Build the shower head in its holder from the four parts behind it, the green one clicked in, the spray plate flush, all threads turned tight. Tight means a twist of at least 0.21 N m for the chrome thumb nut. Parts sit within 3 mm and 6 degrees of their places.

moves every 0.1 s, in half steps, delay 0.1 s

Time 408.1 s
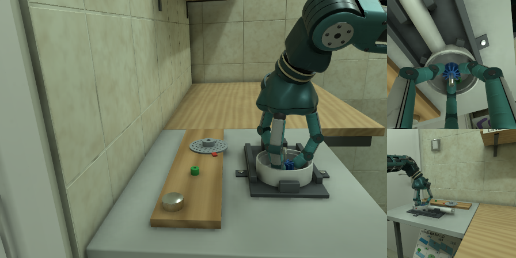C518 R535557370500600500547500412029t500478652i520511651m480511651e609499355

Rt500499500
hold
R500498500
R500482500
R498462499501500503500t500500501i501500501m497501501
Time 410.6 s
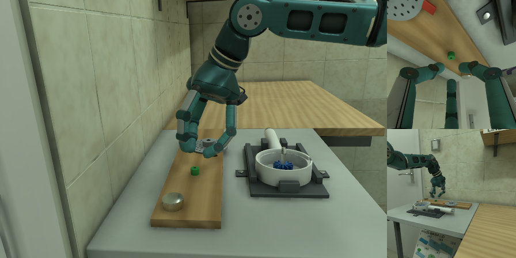C518 R496551373466587464532474409030t500477653i520512652m480512653e585495362

R498538495494500506500
R498524499
R500512500
hold
Rt500499500
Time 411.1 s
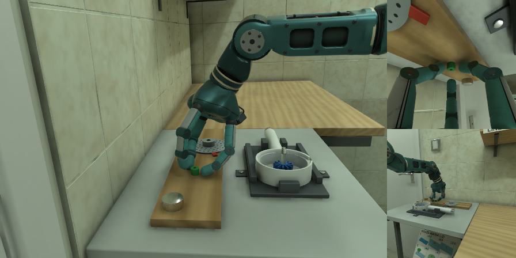C518 R495558372462584460533472410030t500478652i520512652m480512653e586495362

hold
R500502500500500500500t500501500i499500500m502499500
R498504499t500504500i496498500m505497500
Rt500504500
R499504497500500500500t500504500i496498500m505497499
Rt500504500i496498500
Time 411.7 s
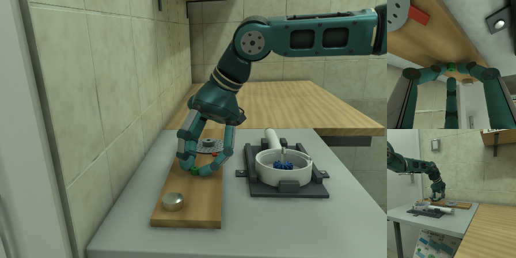C518 R495558372462584461533473410020t500482652i517510652m485509653e585495362

Rm502499500
Rt500501500i498499499m503498499
Rt500503498i494496497m507496497
Rt500507496i490494494m510494494
Rt500504498i493496497m505497497
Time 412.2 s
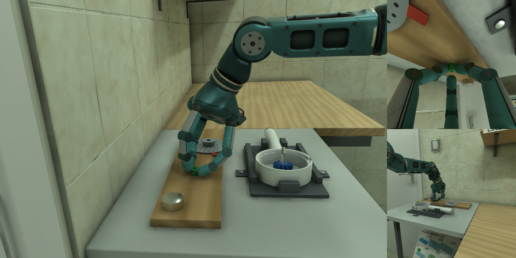C518 R495558372462584461533473410013t500484652i515508652m491505650e586495362

R501484498503500499500t500501500i498499499m498501501
R503464499509500499500
R515452493528496499500t500502499
R532454486552492497500t500504499i497498499m500500501
R553458480565486497500t500505498i495497498m502499499
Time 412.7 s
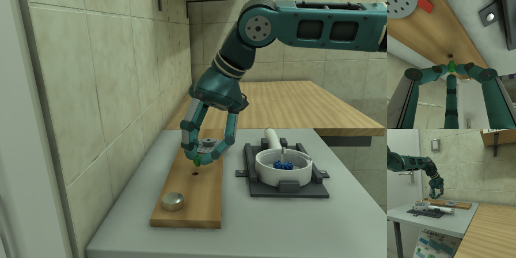C518 R498550371465591477535491407013t500484652i515509652m491505650e590497358

R569464477566480497500i494496497m503498498
R589472476551468499500t500505498i493495497m504498498
R603482476529454495500t500506497i492495496
R599494481501452492500t500507497i491494495m503498498
R583502486477456488500m503498498
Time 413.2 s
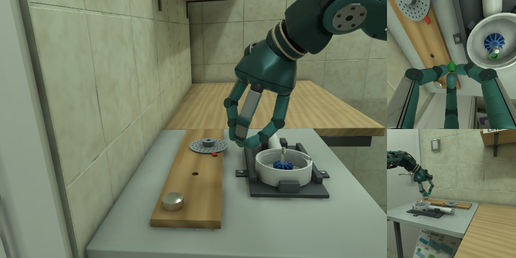C518 R521544366469595500562520424008t500485652i514508652m495503648e616499355

R560508491456464485500t500506497i492495496m501500499
R540512495446470484500t500507497i492495496m501500500
R527516496445476483500i491494496
R520518498444478485500
R515518499455484489500i491494495
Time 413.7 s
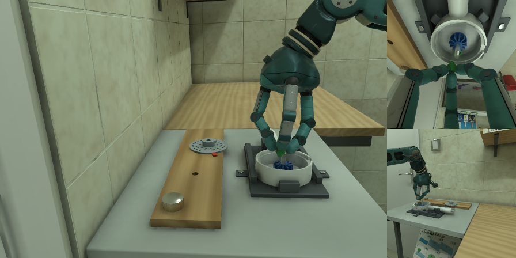C518 R533547363488587452580480443007t500485652i514508652m496502648e614499354

R508516501471490492500t500504498i494496497m498501501
R505512498487496495500t500502499i497498499m495503503
R503504499494498498500
hold
Ri497497498
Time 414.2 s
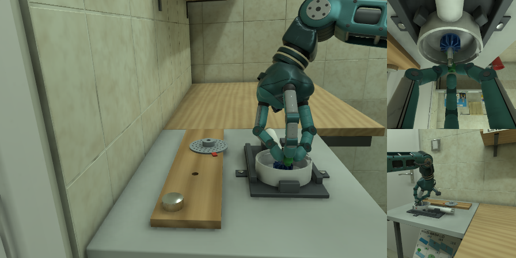C518 R534549363493580440582470451011t500484652i515508653m492505650e610499356

hold
R498504499
R496506501502500501500
R496508501
R498510499
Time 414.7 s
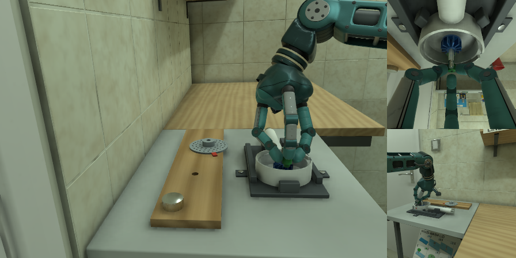C518 R534551363493580441582470451012t500484652i515508652m492505650e610499356

R500510500
R500510500
R500510500
R500510500
R500510500
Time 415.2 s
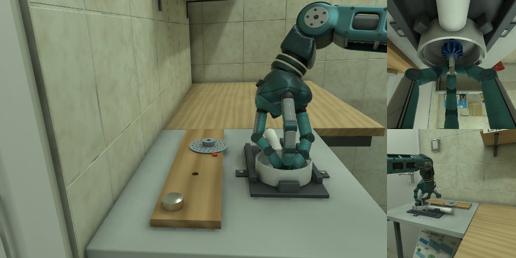C518 R534553363493580441582470451012t500484652i515508652m492505650e610499356

R500512500
R500512500
R500510500
R500506500
Ri496496498
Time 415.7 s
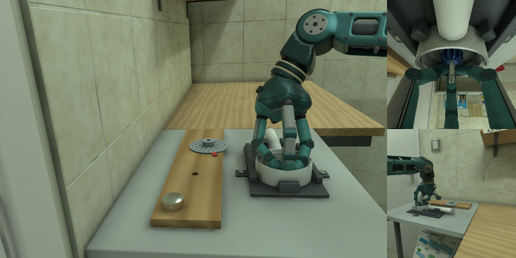C518 R534556363493580441582470451012t500484652i515508652m492505650e610499356

Rt500504498i495496497m501499499
Rt500505498i494495497m502499499
Rt500504498i495496497
Rt500502499i498498499m500499500
R500498500t500499500i501500500m498501501
